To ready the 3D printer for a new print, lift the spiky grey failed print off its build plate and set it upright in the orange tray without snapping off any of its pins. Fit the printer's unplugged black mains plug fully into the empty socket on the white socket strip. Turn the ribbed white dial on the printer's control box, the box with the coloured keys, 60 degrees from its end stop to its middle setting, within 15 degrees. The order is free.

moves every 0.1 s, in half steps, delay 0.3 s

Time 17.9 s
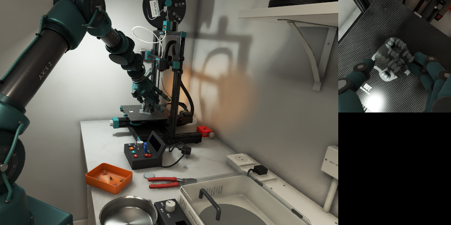C518 R481581539529582549586500449057t500459644i535599633m512537647r488530646l465598633

Ri500493505m500491499l500494504
Rt500511499m500491499l500495504
Rr500491498l500494503
Ri500497502l500495503
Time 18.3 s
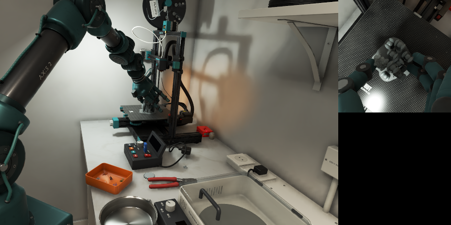C518 R481581539529582549586500449053t500461644i535592638m512536646r488529647l465590639

Ri500496502
R498500500l500496502
R496490493
R490476481500498500500i500496502
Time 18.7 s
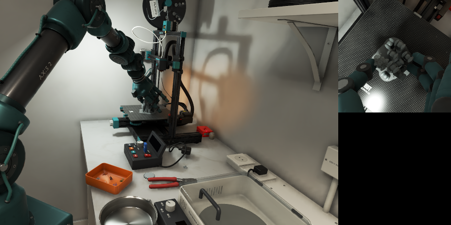C518 R481581539529582549586500449053t500461644i535588641m512536646r488529647l465585642

R482470463500492500500i500496502r500491498l500497501
R476476445500486500500i500495502l500497501
R468484427500480500500l500497501
R464490411500476500500i500497501l500498501
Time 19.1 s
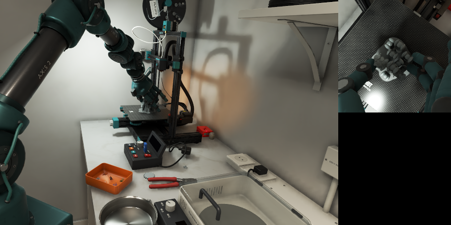C518 R479577535528582550588500452053t500461644i535583643m512536646r488528647l465581644

R461492404500474500500i500498501
R459494404498472500500i500498501
R462498402498470501500
R467502399500470502500
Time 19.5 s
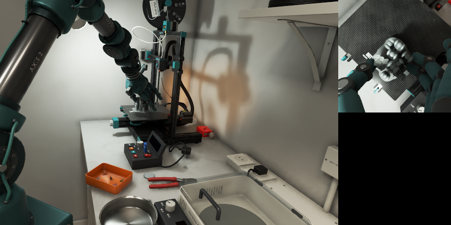C518 R473574519520582554594500465053t500461644i535579644m512536646r488528647l465578645

R475504399500470502500
R479508398498470500500
R486514398498470500500
R490516397500468502500
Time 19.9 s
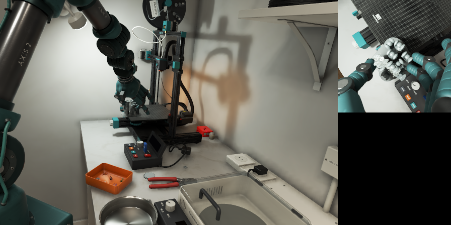C518 R465574497508582557599500486053t500461644i535578645m512536646r488528647l465578645

R496520398500468502500
R502524398498468501500
R505528401498468501500
R505528401500468500500
